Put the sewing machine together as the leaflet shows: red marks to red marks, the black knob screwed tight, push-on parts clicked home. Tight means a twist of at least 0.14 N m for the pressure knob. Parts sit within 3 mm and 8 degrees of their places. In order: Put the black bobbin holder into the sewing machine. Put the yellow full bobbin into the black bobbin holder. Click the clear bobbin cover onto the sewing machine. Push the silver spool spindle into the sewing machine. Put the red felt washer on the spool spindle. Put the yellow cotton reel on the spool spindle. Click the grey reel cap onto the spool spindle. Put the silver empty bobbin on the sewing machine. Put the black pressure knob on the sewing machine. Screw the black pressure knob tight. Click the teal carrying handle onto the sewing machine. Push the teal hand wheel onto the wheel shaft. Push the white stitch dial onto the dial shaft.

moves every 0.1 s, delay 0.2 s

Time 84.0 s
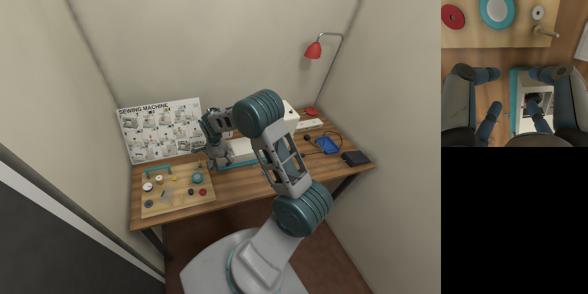C548 R497681394511598514548483586071t500455657i546500658m500545657r454500657e522568341 E474547

hold
hold
R499503500
R499506499
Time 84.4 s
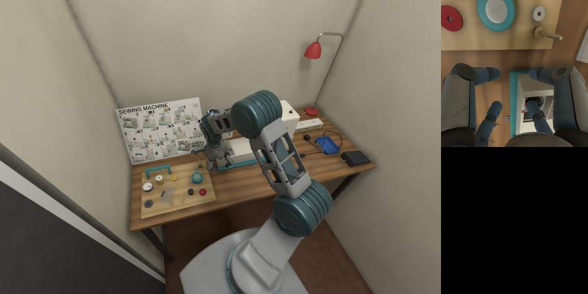C548 R497682394510598514548483586071t500455657i546500658m500545657r454500657e521570341 E474547

R500507499
R500506500
R500505500
R500504500
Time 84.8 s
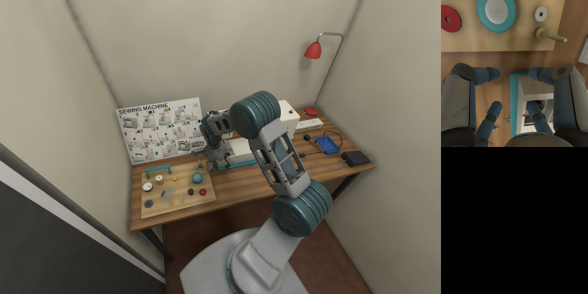C547 R497685394511598514548483586071t500455657i546500658m500545657r454500657e520571342 E474547

hold
R501500500
R501500501
R502500501
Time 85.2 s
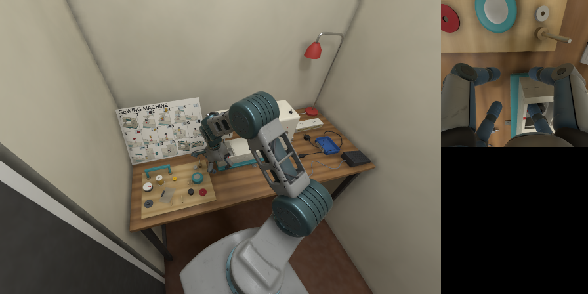C548 R497686393510598514548483586071t500455657i546500658m500545657r454500657e520571343 E474547

hold
R502500500
R502500500
hold
